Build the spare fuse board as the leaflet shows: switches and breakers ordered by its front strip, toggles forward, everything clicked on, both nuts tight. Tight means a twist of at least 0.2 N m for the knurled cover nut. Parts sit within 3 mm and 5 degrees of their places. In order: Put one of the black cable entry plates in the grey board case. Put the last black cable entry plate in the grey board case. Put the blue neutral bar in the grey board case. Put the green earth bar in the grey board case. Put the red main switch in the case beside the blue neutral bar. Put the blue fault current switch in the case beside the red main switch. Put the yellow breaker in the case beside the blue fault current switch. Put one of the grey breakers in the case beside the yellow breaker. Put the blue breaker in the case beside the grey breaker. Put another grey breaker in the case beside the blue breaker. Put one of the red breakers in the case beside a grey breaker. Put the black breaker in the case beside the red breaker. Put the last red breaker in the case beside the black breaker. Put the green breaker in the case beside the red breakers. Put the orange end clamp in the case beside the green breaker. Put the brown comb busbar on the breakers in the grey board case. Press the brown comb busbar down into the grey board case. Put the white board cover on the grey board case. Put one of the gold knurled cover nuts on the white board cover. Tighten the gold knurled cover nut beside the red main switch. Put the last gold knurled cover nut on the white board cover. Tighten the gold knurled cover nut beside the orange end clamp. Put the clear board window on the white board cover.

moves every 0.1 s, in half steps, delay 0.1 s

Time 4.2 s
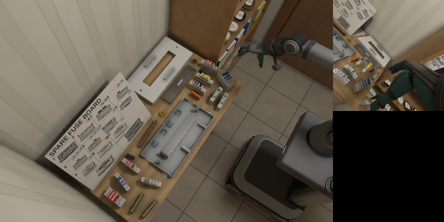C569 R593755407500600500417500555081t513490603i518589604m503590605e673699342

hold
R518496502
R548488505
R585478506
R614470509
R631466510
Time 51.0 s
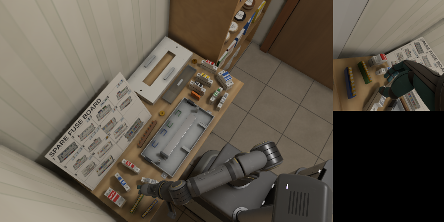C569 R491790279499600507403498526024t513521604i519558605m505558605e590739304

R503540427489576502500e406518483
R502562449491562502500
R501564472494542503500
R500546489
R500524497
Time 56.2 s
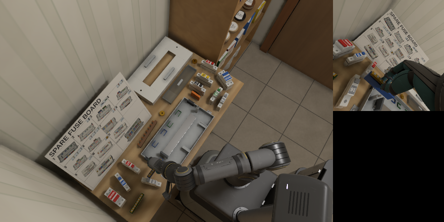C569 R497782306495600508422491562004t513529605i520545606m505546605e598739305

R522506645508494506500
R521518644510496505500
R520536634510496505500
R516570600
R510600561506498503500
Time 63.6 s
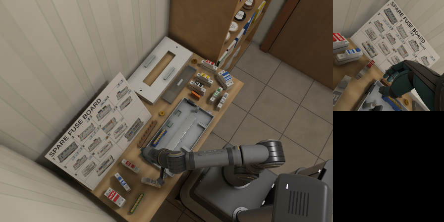C569 R490789311497600501419497559022t513522605i520556606m506556605e593738306

R455502359499494499500
R456506361497492497500
R458516362
R460530371497494497500
R469558401499494499500
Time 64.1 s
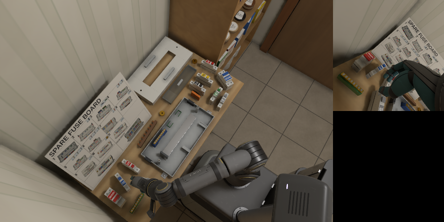C569 R481790283499600500417499555022t513522605i520556606m506556605e578740305

R480576434
R490566468
hold
hold
hold
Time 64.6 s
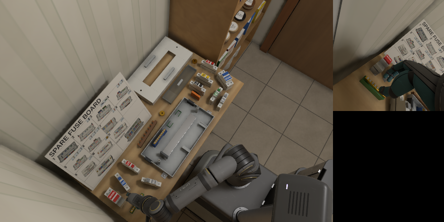C569 R478801272500600500415500553022t513522605i520556606m506556605e568744302

hold
hold
R500522503500498500500e502500493
R500544503
R500560503
R500558503
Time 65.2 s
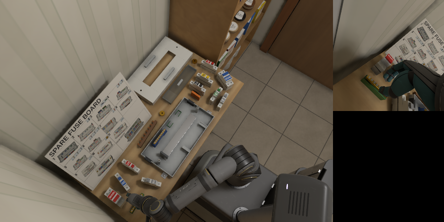C569 R478804272500600500415500553022t513522605i520556606m506556605e568744302

R501542504
R501522501
hold
hold
hold
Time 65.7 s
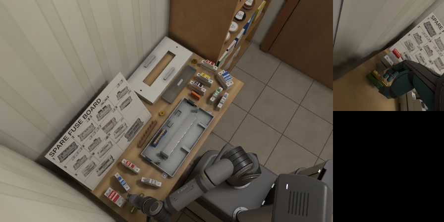C569 R478812272500600500415500552022t513522605i520556606m506556605e566744301

Rt500503500i500496500m500498500
Rt500505500i500494500m500496500
Rt500505500i500494500m500496500
Rt500505500i499493499m500496500
Rt500505500i499493499m500495500
Rt500505500i500494500
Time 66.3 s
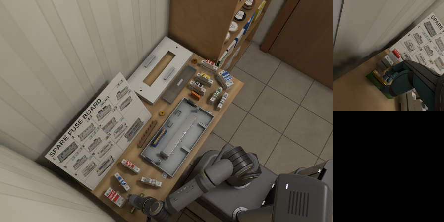C569 R478812272500600500415500552012t513527605i520550606m506552605e566744301

Rt500500499i500501500m500495500
Rt500499499i500501499m500495500
Rm500495500
Rm500495500
Rt500503499i500499500m500499499
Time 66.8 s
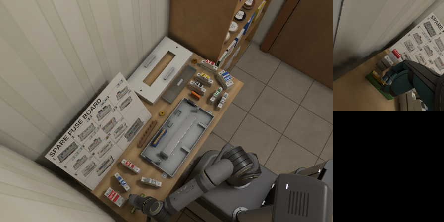C569 R478812272500600500415500552008t513527604i520548605m506546605e566744301

Rt500507498i499497499m499499498
R501496501t501510498i499496499m499498498
R500468503
R500432503t501507499
R500394503m500495498
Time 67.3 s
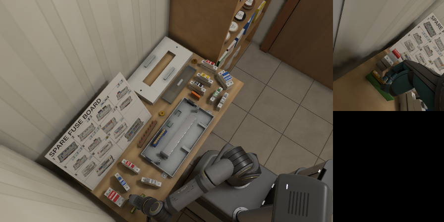C569 R478811272500600500415500552005t513529604i520547605m505546605e566744301

R504372507t500506498i499496499
R513372529
R526388558501500501500
R540418591504502504500
R550448614507502505500
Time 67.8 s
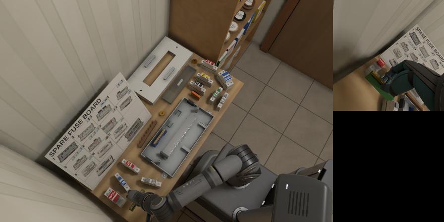C569 R479789275500600500415500552005t513529604i519546605m505546605e572742303

R555472628507504505500
R559488636506504503500
R561496637506504503500
R562498639506502503500
R562498639506502503500
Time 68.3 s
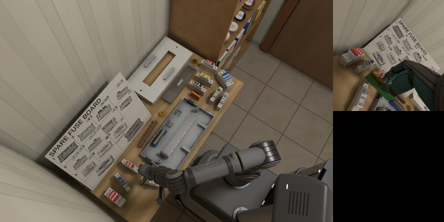C569 R491783301496600504416494554005t513529604i519546605m505546605e595738306

R562498639507504505500
R561500637507504505500
R561500637508504503500
R559500638
R561500637507502502500
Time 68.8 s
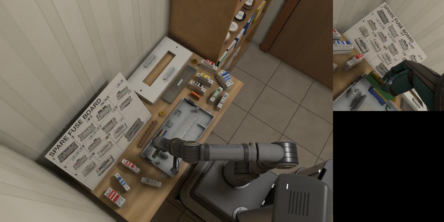C569 R502783326493599508417490555005t513529604i519546605m505546605e607740306

R559502638506502503500
R561506637507504505500
R559518636507504505500
R557534627507504505500e519506512
R541570595e508502512
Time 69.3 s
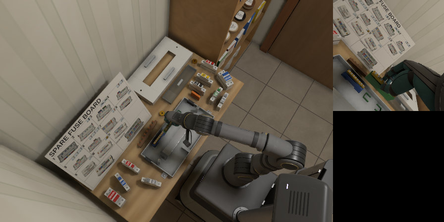C569 R513784352491599512418486556005t513529604i519546605m505546605e614742306

R526600561504502502500
R513612529
R507602513
R503568503
R501536501
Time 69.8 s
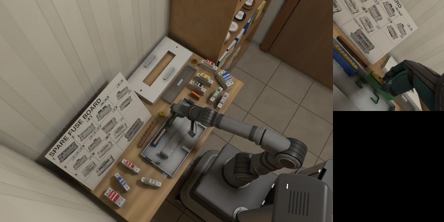C569 R519800365490598515419483556005t513529604i519546605m505546605e613741307

R500514500
hold
hold
hold
hold
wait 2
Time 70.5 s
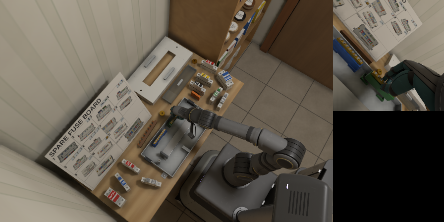C569 R519805365490598515419483556005t513529604i519546605m505546605e611741307

R499500501
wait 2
R497500500505498506500
R496502501511496512500
R496508501511496512500
R494512503
R497516503
R497516503
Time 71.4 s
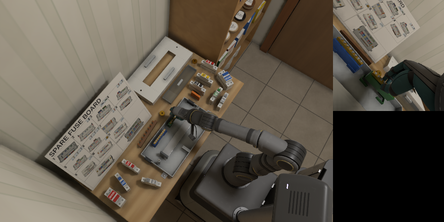C569 R518806365485597520419476554005t513529604i519546605m505546605e611741305

R499512499
R497508497499500501500
R499506499493500504500
R501506504488500508500
R503504503
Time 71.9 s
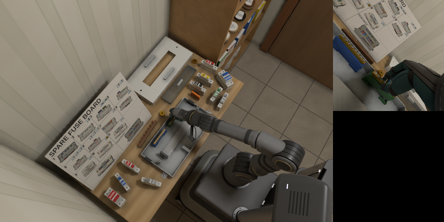C569 R518809365483597519420476554005t512529604i519546605m505546605e611741306

R504504502
R504502499496500501500
R503502500494500497500
R496502504488500484500
R491502508481500474500
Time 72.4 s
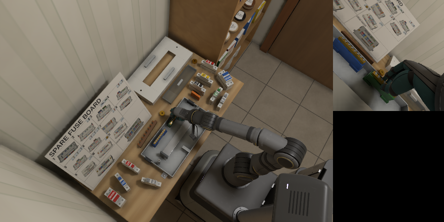C569 R519809365481597514420476555005t512529604i519546605m505546605e612741308

R490504509483500475500
R491504508487500482500
R494506505
R496506504
hold
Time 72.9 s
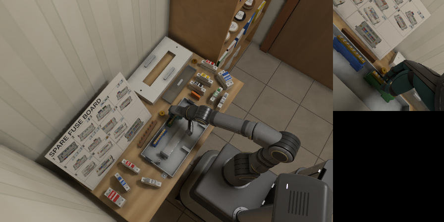C569 R518810366494600505418492557005t512529604i519546605m505546605e607740313

hold
hold
R499508501t501509498m500494497
R499514501t501514496i499494498m499491496
R499520501t501515495
R500524500i499494498m499491496
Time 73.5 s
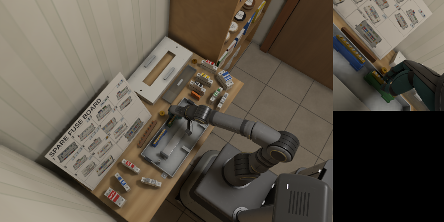C569 R517811366494600505418492557004t512529604i519545605m506546605e606740313

Rt502516495
R501522501
R500508500
R500494500
R500492500
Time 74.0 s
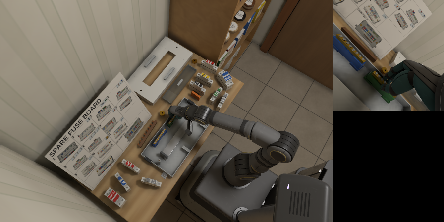C569 R517811366493600505418492557003t512529604i519545605m505546605e606740313

hold
hold
R499494501
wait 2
Rt501508498i499496499m500496498
Rt500501500i500501500m500501500
Rt500499500
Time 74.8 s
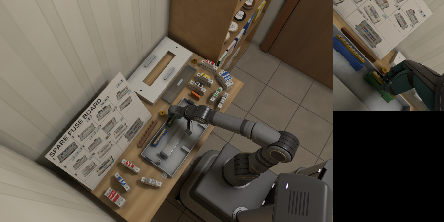C569 R517810366494600505418493557004t512529605i519545605m505546606e606740313

Rt500499500i500502500m500502500
Rt500499499i500502500m500503500
Rt500498499i500503500m500504500
Rt501493499i500508500m500509500
Rt501494500i500508500
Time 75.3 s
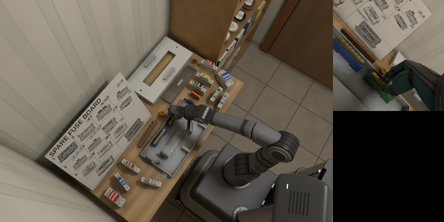C569 R517810366494600505418492557009t512527604i519548605m505549606e607740313

Rt501497500
Ri501503500
R500486500
R500462500
R499434501
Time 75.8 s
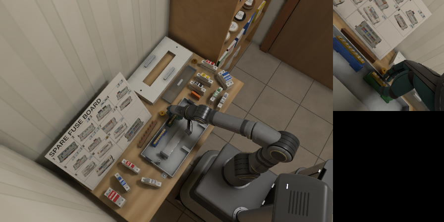C569 R517810366494600505418492557022t513522604i520556605m505556606e607740313

R500412503
R500418503
R501442501
R500472500
hold
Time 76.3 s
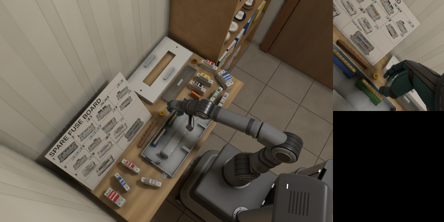C569 R517796366494600505418492557022t513522604i520556605m505556606e610741312

hold
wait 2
Rt500499501i500502501m500499499
Rt500493502i499510502m499492494
Rt500481502i497521502m499482480
Rt500473499i496527499m500481467
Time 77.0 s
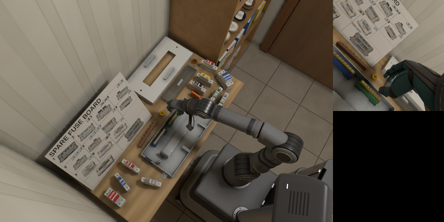C569 R517795366494600505418492557026t513519606i520562607m505552602e610741312

Rt500474497i495523496m501489465
Ri495514496m501499478
Ri496506498m500500489
Rm500500496
hold
